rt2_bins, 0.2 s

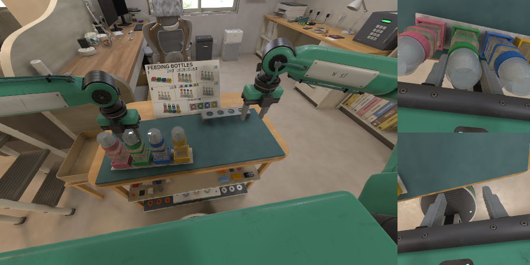R 466 -272 939, 1 0 -100, -6 -100 0, 61. L 475 193 887, 2 2 -100, -5 -100 -2, 51. Base. Camera 128 -13 1283, 64 -10 -76, -15 -99 0

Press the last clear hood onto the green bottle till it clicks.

0 128 128 128 128 128 128 114 128 128 127 128 128 128 162 128 128 128
